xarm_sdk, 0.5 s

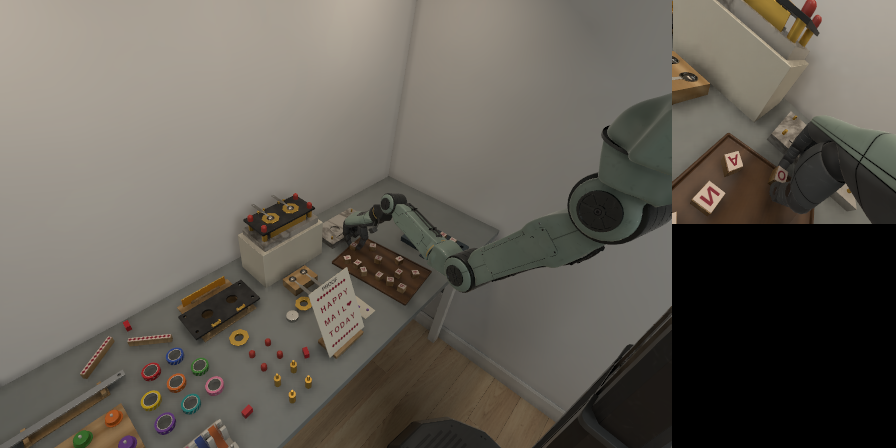R 738 -57 33, 0 0 -100, 97 24 0, 10, tips 20 35 148, 21 76 150, 8 53 89, -13 48 79. Base. Camera 3 678 931, 59 -52 -62, -62 -78 5
arm.set_servo_cartesian([737.8, -56.9, 33.4, -179.9, -0.2, 103.9])
arm.set_gripper_position(73)
arm.move_thumb(19.6, 35.0, 148.4)
arm.move_index(20.8, 75.6, 150.5)
arm.move_middle(8.3, 52.5, 89.4)
arm.move_ring(-13.3, 48.5, 79.5)
base.move(0.0, 0.0, 0.0)

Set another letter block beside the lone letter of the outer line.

arm.set_servo_cartesian([737.9, -56.9, 45.4, -179.9, -0.2, 103.9])
arm.set_gripper_position(0)
arm.move_thumb(21.4, 49.5, 144.5)
arm.move_index(23.1, 61.0, 145.8)
arm.move_middle(8.3, 52.4, 83.4)
arm.move_ring(-13.3, 48.6, 73.3)
